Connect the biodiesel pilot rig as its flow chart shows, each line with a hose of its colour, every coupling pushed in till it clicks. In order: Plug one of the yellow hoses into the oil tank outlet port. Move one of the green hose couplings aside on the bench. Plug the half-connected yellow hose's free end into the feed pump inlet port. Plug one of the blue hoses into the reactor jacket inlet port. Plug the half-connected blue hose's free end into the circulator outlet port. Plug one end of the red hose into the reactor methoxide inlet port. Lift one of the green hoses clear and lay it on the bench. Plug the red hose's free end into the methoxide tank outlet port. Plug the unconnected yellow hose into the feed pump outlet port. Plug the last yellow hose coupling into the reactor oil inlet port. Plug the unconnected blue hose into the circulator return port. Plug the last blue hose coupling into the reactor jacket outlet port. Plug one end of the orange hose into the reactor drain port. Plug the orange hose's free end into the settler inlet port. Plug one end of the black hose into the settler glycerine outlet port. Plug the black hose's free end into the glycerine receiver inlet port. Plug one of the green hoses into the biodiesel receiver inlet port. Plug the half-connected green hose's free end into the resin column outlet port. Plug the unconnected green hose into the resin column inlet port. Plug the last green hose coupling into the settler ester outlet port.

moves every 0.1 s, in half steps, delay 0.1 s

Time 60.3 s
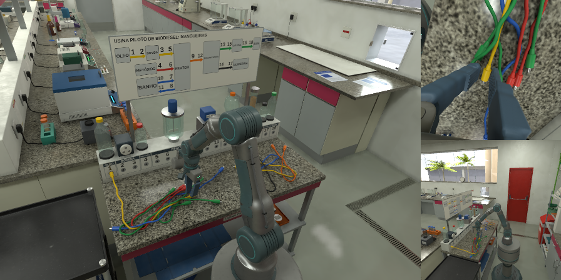C533 R485734484496600495438501578022e529605429

R500532500
R501524498
R501516498
R501516498
hold
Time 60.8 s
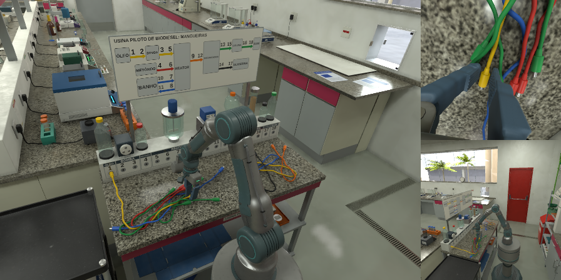C533 R485739484496600494438502578022e525608434

hold
hold
hold
R501512496504502501500
R501506496504502501504
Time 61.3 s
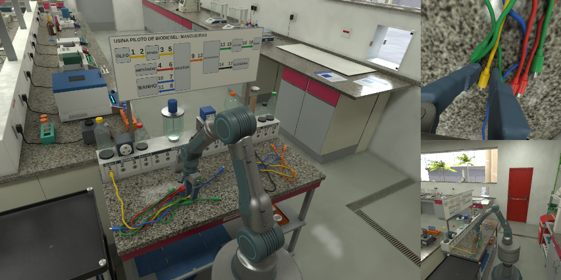C533 R485739485496600493438503578022e525608434

R500492497
R501472498506500502500
R508448496511500506500
R513434493515500510500
R518438494520500513500
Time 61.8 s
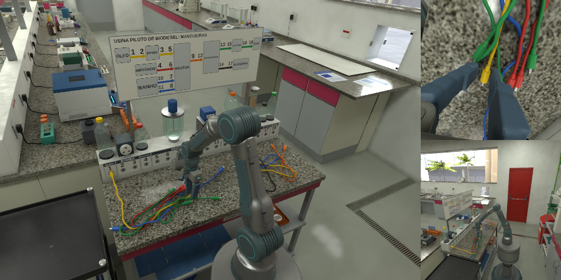C533 R486732484494600497438499578026e528605430

R519454495520500514500
R517470496515502510500
R511482496510502506500
R505490497505500504500
hold
